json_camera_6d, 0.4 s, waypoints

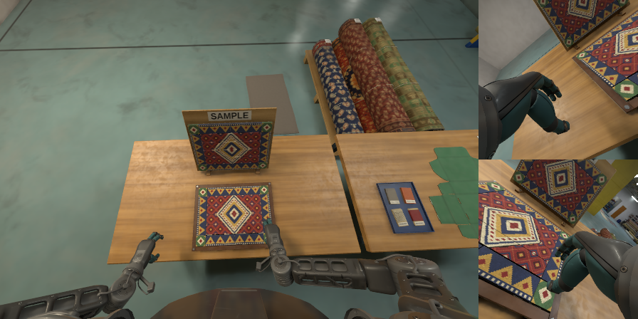R 135 352 781, 0 31 95, -3 -95 31, 57, tips 15 11 124, 24 82 125, 6 83 125, -10 40 66. L -363 391 716, 0 36 93, 4 93 -36, 55, tips 15 -11 124, 24 -82 125, 7 -82 126, -10 -40 66. Base. Head 0 69. Camera 1737, 0 -36 -93
{"right": {"position": [0.135, 0.352, 0.781], "rotation": [-0.999, 0.032, -0.011, -0.034, -0.950, 0.310], "gripper": 0.057, "thumb": [0.015, 0.011, 0.124], "index": [0.024, 0.082, 0.125], "middle": [0.006, 0.083, 0.125], "ring": [-0.010, 0.040, 0.066]}, "left": {"position": [-0.363, 0.391, 0.716], "rotation": [0.999, -0.033, 0.015, 0.036, 0.933, -0.358], "gripper": 0.055, "thumb": [0.015, -0.011, 0.124], "index": [0.024, -0.082, 0.125], "middle": [0.007, -0.082, 0.126], "ring": [-0.010, -0.040, 0.066]}, "base": [0.000, 0.000, 0.000], "head": [-0.002, 1.199]}

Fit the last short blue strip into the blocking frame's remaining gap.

{"right": {"position": [0.215, 0.303, 0.764], "rotation": [-1.000, 0.026, -0.011, -0.028, -0.937, 0.347], "gripper": 0.057, "thumb": [0.015, 0.011, 0.124], "index": [0.024, 0.082, 0.125], "middle": [0.006, 0.083, 0.125], "ring": [-0.010, 0.041, 0.065]}, "left": {"position": [-0.363, 0.391, 0.716], "rotation": [0.999, -0.033, 0.016, 0.037, 0.933, -0.358], "gripper": 0.056, "thumb": [0.015, -0.012, 0.124], "index": [0.024, -0.082, 0.125], "middle": [0.006, -0.082, 0.126], "ring": [-0.010, -0.040, 0.066]}, "base": [0.000, 0.000, 0.000], "head": [-0.002, 1.199]}
